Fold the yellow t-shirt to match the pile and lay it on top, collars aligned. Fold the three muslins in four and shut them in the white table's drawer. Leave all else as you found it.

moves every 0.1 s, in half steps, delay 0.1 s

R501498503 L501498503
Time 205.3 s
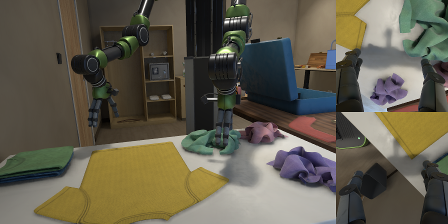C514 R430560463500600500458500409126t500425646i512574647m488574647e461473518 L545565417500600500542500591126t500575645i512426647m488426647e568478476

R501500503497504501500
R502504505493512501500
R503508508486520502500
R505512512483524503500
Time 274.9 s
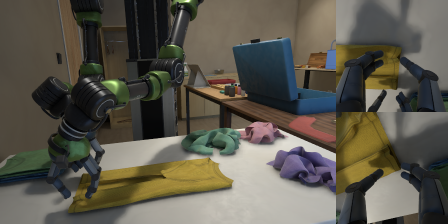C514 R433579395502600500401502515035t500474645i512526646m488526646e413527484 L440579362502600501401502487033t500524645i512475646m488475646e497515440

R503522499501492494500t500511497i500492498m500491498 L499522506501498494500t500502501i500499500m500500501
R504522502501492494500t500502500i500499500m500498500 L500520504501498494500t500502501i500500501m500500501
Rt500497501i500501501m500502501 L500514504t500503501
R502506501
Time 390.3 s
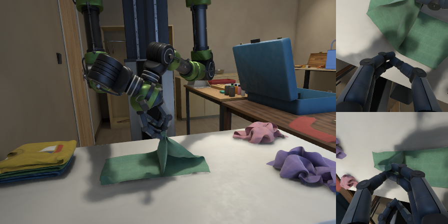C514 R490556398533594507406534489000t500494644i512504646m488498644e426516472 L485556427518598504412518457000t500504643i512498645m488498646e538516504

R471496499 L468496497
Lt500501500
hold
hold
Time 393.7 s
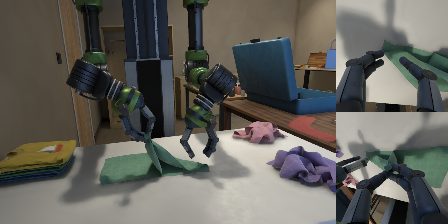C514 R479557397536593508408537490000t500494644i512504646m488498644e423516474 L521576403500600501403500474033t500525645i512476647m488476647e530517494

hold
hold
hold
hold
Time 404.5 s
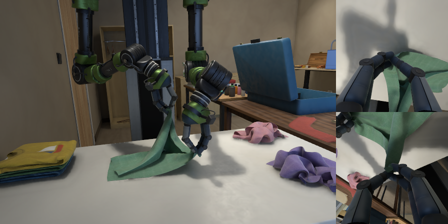C514 R496549446525597506410521538000t500495643i512504646m488498644e401514502 L518572405500600500408500462000t500505646i512496646m488493647e530517498

hold
hold
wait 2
R485490490500502500500 L502482501497494501500
R471478478499504502500 L505466503495488502500
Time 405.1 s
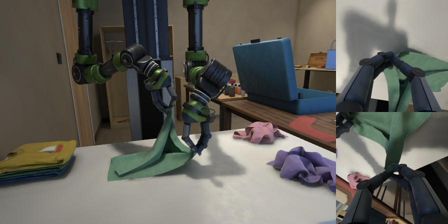C514 R496549445525597506410521538000t500495643i512504646m488498644e401514502 L518572405500600500408500462000t500505646i512496646m488493647e530517498

R460470468497506501500 L508452502494484504500
R456468467497506501500 L508448502494482504500
R455466461497508501500 L506444501494482504500
R452464458498508504500 L507442499494482504500
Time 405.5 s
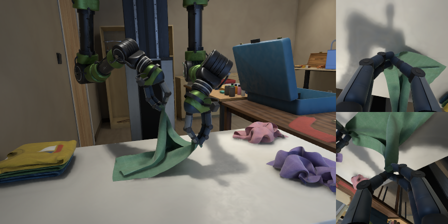C514 R489544440525597504411521541000t500495643i512504646m488498644e402514505 L519563405498600497412497453000t500505646i512496646m488493647e530517500

R451462455496508503500 L508440497494480504500
R452462453496508503500 L507440495494480504500
R453460451496510503500 L506438496493478505500
R453458447498510504500 L505436494493478505500
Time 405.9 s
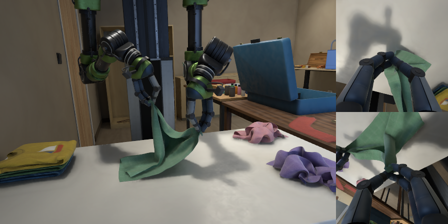C514 R481537431524597501413521545000t500495643i512504646m488498644e406514506 L521553404497600492418493443000t500504646i512496646m488494647e529517502

R454456445498510504500 L505434494491478504500
R455456443495510504500 L505434491492478503500
R458454442495510504500 L505432491493478505500
R458454441495510502500 L503432490493478505500
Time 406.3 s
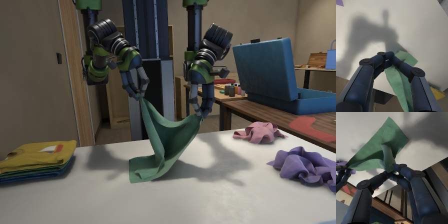C514 R473529421522597498416520550000t500495643i512504646m488498644e413516502 L522541402495599487428488432000t500504646i512496646m488494647e529517503

R459454439494510499500 L504432488494480508500
R462454438492512498500 L505434487494484508500
R465454437491512495500 L503434486494488508500
R466452435489514495500 L502434483495490509500
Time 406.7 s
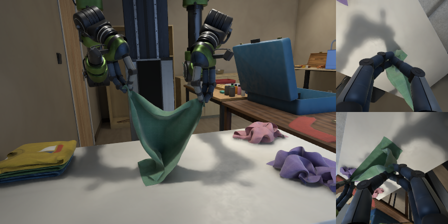C514 R466521409523597493420523555000t500495643i512504646m488498644e418517494 L522529400492598482437481425000t500504646i512496646m488494647e529517500

R467454436489512495500 L501434480495490509500
R470454435489512495500 L502436479495490509500
R471454434490512497500 L502438479495490509500
R473454434491514495500 L503440477495490509500
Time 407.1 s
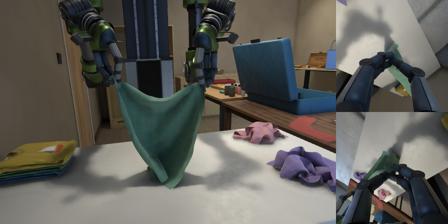C514 R460513397526595485425529559000t500495643i512504646m488498644e420517484 L523518396488597479443476422000t500504645i512496646m488494647e530517493

R476456436491512495500 L501442476495490509500
R478458437489512495500 L501446476494490508500
R483460437489512495500 L499448475494490508500
R484460440491512495500 L499450475495492509500
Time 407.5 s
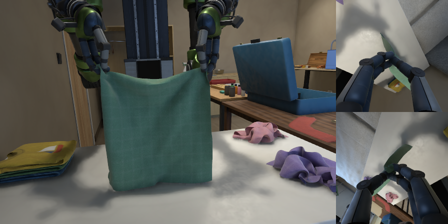C514 R456505384527594478431535563000t500495643i512504646m488498644e421516473 L523508391484596475449470419000t500504645i512496647m488494647e531517484

R486462444493510496500 L498452477496492507500
R486464444492510498500 L498454477496492507500
R489466447490510497500 L498456477495492506500
R491468453491508495500 L497462479495494506500
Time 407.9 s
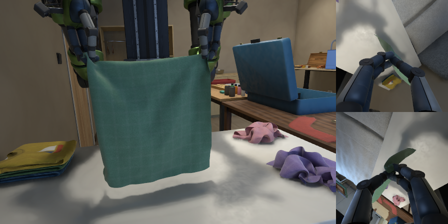C514 R453499373528592472436539566000t500495643i512504646m488498644e422514464 L523499386481594472455466417000t500504645i512496647m488494647e533516476

R493478470 L498474486
R497488487 L498486495499498502500
hold
hold
